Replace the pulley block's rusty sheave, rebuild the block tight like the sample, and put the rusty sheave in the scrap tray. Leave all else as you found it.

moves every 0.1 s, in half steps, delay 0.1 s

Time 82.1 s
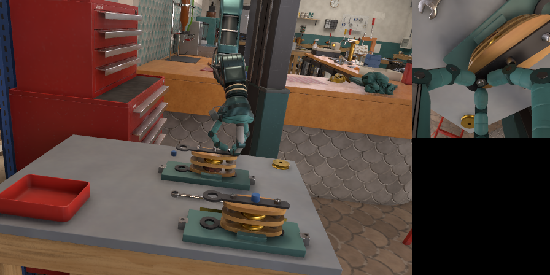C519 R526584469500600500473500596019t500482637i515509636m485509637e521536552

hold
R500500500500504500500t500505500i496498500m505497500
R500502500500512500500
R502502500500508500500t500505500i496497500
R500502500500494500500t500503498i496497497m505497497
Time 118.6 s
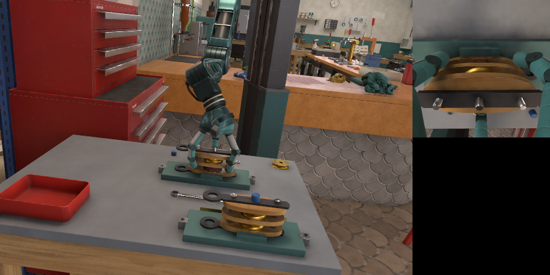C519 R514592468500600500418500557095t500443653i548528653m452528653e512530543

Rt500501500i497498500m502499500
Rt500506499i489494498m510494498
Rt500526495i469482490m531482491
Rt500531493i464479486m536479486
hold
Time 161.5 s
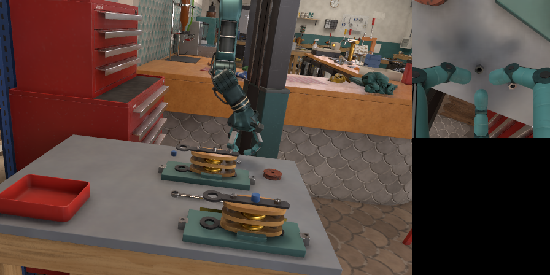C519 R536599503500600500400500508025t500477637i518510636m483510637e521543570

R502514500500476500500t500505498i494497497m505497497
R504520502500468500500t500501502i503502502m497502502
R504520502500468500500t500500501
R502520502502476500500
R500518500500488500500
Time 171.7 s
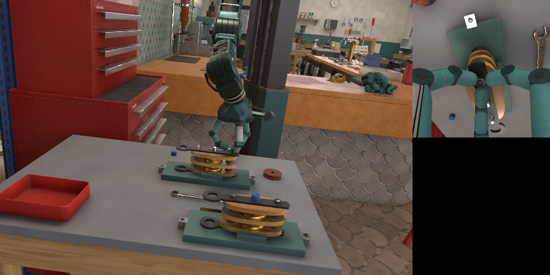C519 R526584469500600500425500434013t500486637i513507636m487507636e517506520

R498500500498554500500t500502497i497498497m503498497
R498502500498586500500t500503498i496498498m504498498
R498502502500604500500m504498498
R500502500500610500500t500504499i496498499m505497498
R500502500500612500500t500505498i496497497m505497496
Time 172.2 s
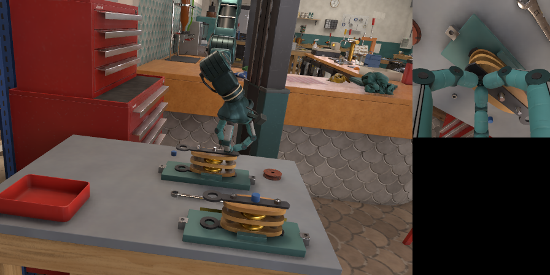C519 R525584469499600500400499493009t500486636i510506635m489507636e515520531

R500502500500612500500i495497496m506496495
R500502500498612500500t500505497i494497495m507496495
R500502500498612500500t500505497i493496495m508495494
R500502500498612500500t500506497
R500502500498606500500t500506496i492495493m509495493
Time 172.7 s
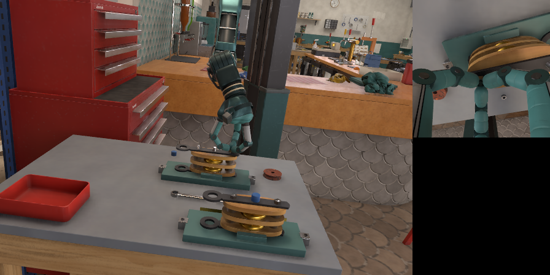C519 R525584469500600501451499587008t500487636i510506635m489507636e520535549

R500502498498570500500m510494493
Rt500506496i491495492m511494492
R500502498500504500500t500507496i490495492
Rt500507495i489494491m512493491
R500502498500500500500t500506496i491495493m510494493
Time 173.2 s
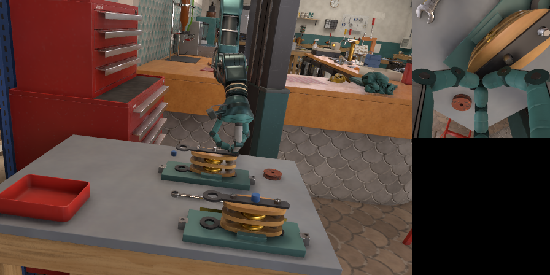C519 R525584469500600500480500598008t500488636i510506635m489507636e522536552

R500500498t500502499i496498498m504498498
R500500498500494500500t500499500i501500500m499500500
R500500498502458500500t500498500i501501500
R500500500502414500500t500497500i502501500m498501500
R500500500500390500500t500497500i503502500m497502500
R500500500500386500500t500497500i503502500
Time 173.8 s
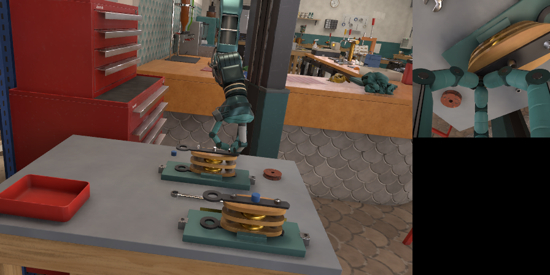C519 R526584469500600500443499582011t500486636i511507635m488507636e519534548

R498498498500386500500t500497500
R498498498500386498500t500498501i502501501
R500500498500386498500i502501501
R500500498500386500500
R500500498500392500500
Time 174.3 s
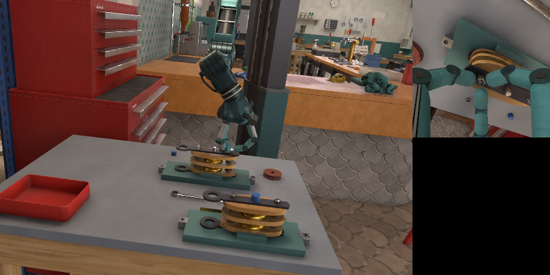C519 R525584469500600500400500502017t500482636i514508636m485508636e515524535

R502498500500400500500
R502498502502424500500
R502500502502462500500
R500500502
hold
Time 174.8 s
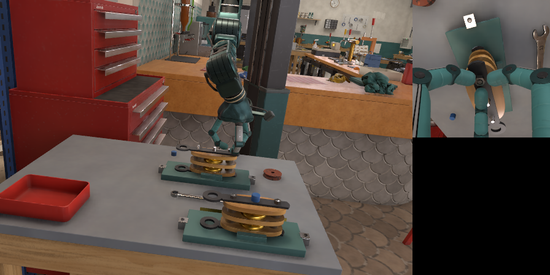C519 R526584469500600500425500433018t500482637i515509636m485509636e517506520

hold
R500502500500498500500t500505500i496498501m504498501
hold
R500502500500506500500t500505500i496498500
R500502500500520500500t500502498i496498497m503498497
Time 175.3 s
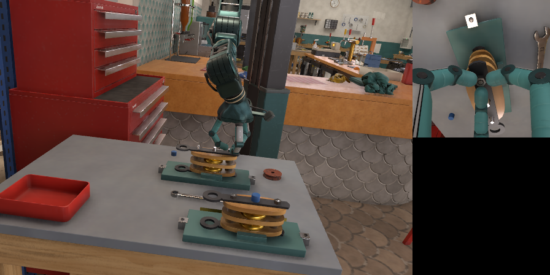C519 R526584469500600500426500432013t500486637i513508637m487507637e517505519

R498502500498552500500t500502497i496498496m503498496
R498500498498584500500t500503498i496498497m504497497
R498500500500602500500t500504499
R498500500500610500500i496498498
R500502500500610500500t500505498i495497497m505497497
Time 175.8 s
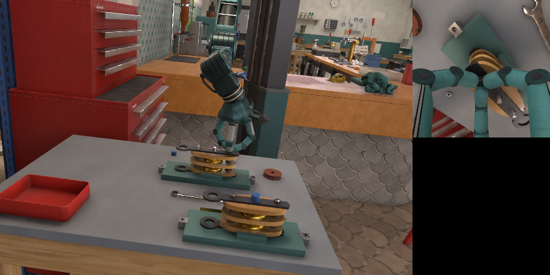C519 R526584469500600500402500481008t500487636i510506635m489506636e515520531

R500502500500612500500t500505497m506496496
R500502500498612500500t500505497i494497496
R500502500498612500500t500506496i493496495m508496494
R500504500498612500500m508495494
R500502500498608500500i492495494m509495494
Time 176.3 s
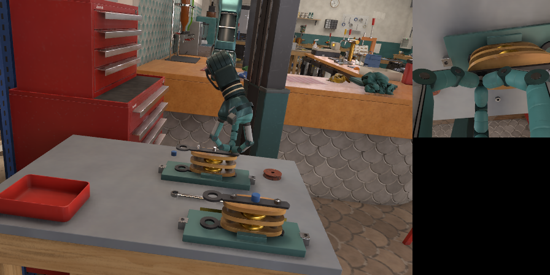C519 R525584469500600501440500580008t500488636i510506635m489506636e520534549

R500502498498574500500t500507496
R500502498500532500500t500506496
Ri493496495m508495495
Rt500505497m507496495
Rt500504498i495497496m506497496
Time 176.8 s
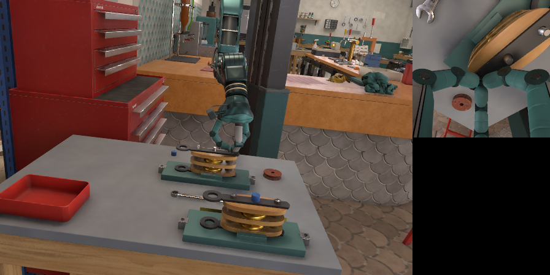C519 R525584469500600500480500598008t500488636i510506635m489506636e522536552

Rt500502499i498499498m503499498
R500500498500496500500t500499500i501500500m499500500
R500500498500462500500
R500500500502418502500t500497500i502501500m498501500
R498500500502392502500t500497500i502501500m497502500
R498500500500386498500t500496500i503502500m497502500
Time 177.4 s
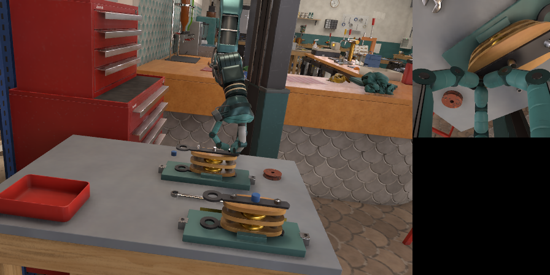C519 R526584469499600500453499588010t500487636i511506636m488507636e520535550

R500500498500386498500t500497500i503502500
R500500498500386498500
R500500498500384500500i502501501
R500498498500386500500
R500498498500392500500
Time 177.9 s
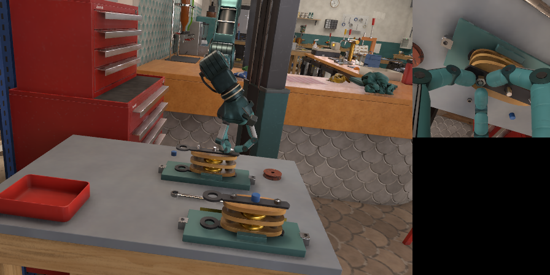C519 R525584469499600500400499493017t500483636i515508636m485509636e515520531

R500500498500400500500
R502500502502422500500
R502498502502460500500
R500500502500488500500
hold
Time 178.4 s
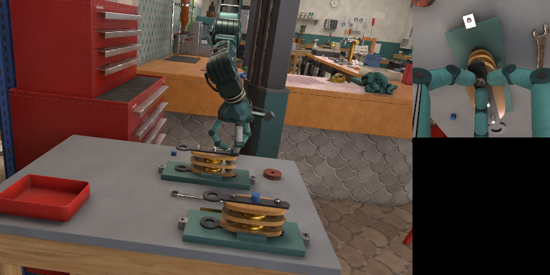C519 R526584469500600500425500434018t500483636i515509636m485509636e517506520

hold
R500500500500500500500t500505500i496498500m504498500
R500502500
R500502500500506500500i496498500m504498500
R500500500500520500500t500502498i496498497m504498497
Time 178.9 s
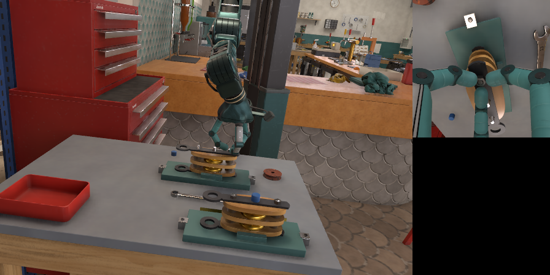C519 R526584469500600500425500433011t500486636i512507637m488507636e517507520

R498500500500554500500i497498497
R498502500500586500500t500503498i496498497m504498497
R498502500500604500500
R498502500500610500500t500504499i496498498m505497498
R500502500498612500500i496497497m505497497
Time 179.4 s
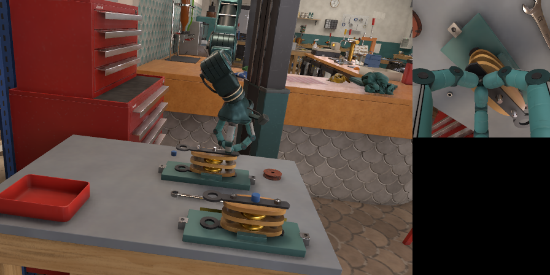C519 R525584469499600500401499483008t500487635i510506635m489506635e515520531

R500502500498612500500t500505498i495497497m506496496
R500502500498612500500t500505497i494497496m507496495
R500504500500612500500t500505497
R500504500498610500500i493496495m508495494
R500502500498606500500t500506496i492495494m509495493
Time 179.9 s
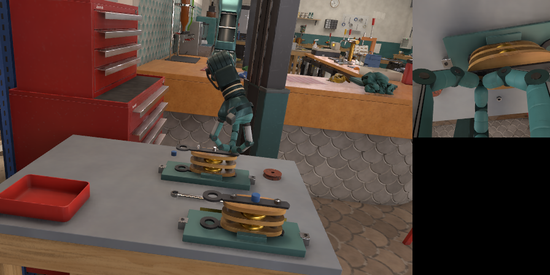C519 R525584469500600501434499575008t500487636i510506635m489506636e519533547

R500502498498570500500t500507496m510494493
R500502498500528500500t500507495i491495493m510494492
Ri490494492m511494492
hold
Rt500506496i492496494m509495494
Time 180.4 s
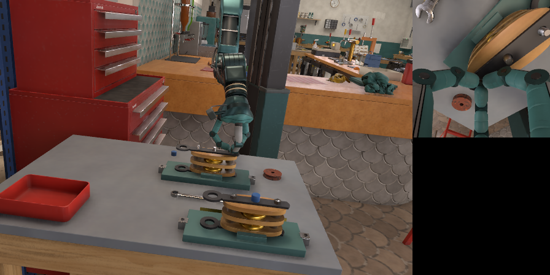C519 R525584469501600500480500598008t500488636i510506635m489506636e522536552

Rt500502499i497498498m503498498
R500500498500494502500t500499500i501500500m499500500
R500500498500458502500i501501500
R500500498500414500500t500497500i502501500m498501500
R498500498500390500500t500497500i502501500m497502500
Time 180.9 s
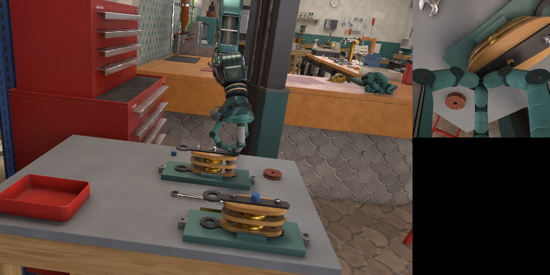C519 R526584469499600500460500592009t500487636i511506636m488507636e521536551

R498500500500386500500t500496500i503502500m497502500
R500500500500386498500
R500500498502386498500
R500500498500386500500i502501501
R500498498500386500500t500500501
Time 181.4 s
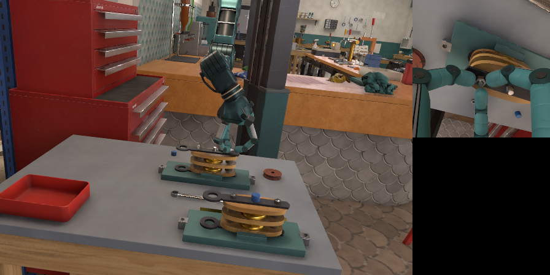C519 R525584469500600500401500512017t500483636i514508635m485509636e516527539

R500498500500394500500
R500498498500402500500
R502500502502424500500
R502498502502460500500
hold
